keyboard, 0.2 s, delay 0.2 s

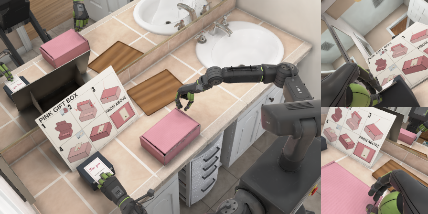R 31 1213 983, -20 93 -31, -85 0 52, 13, tips 15 32 124, 24 62 125, 6 59 126, -9 40 66, -21 39 60. L -304 1277 669, -58 53 62, 37 85 -38, 2, tips 15 -39 126, 24 -55 126, 6 -56 126, -10 -41 66, -22 -39 60. Base. Camera 1356, -5 77 63, 100 6 0

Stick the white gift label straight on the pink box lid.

R> a1 w1 x8 thumb 0 3 -1 middle 0 -2 -1 L> d3 r19 s4 x2 thumb 0 -4 -2 index 0 2 -1 middle 0 2 -1 ring 0 0 -1 little 0 -1 -2
